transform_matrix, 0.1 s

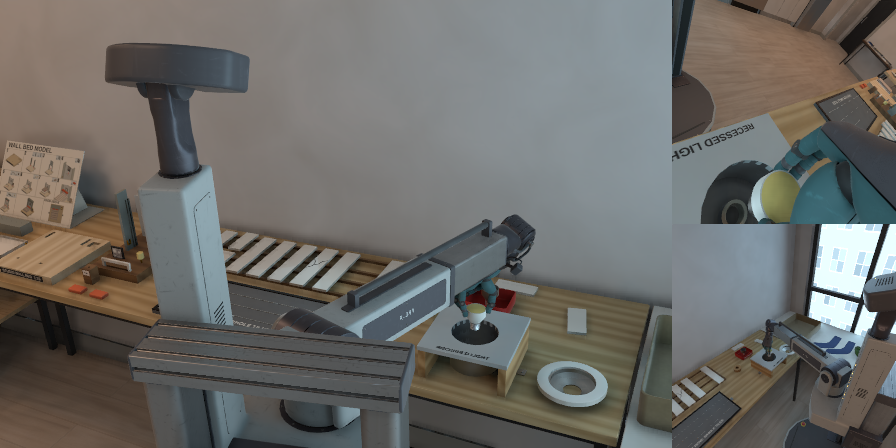R 594 -245 163, 1 -7 -100, -19 98 -7, 43, tips 15 17 122, 24 74 123, 6 75 123, -8 28 64, -17 30 56. Base. Camera -1056 -376 1196, 87 25 -43, 25 -97 -6
matrix: -0.981 -0.194 0.014 0.594 -0.195 0.979 -0.068 -0.245 0.000 -0.069 -0.998 0.163; gripper: 0.043; thumb: 0.015 0.017 0.122; index: 0.024 0.074 0.123; middle: 0.006 0.075 0.123; ring: -0.008 0.028 0.064; little: -0.017 0.030 0.056
base: 0.000 0.000 0.000

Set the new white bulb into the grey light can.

matrix: -0.975 -0.220 0.015 0.594 -0.220 0.973 -0.069 -0.245 0.000 -0.070 -0.998 0.160; gripper: 0.028; thumb: 0.018 0.046 0.113; index: 0.022 0.058 0.120; middle: 0.006 0.057 0.117; ring: -0.008 0.029 0.064; little: -0.016 0.030 0.057
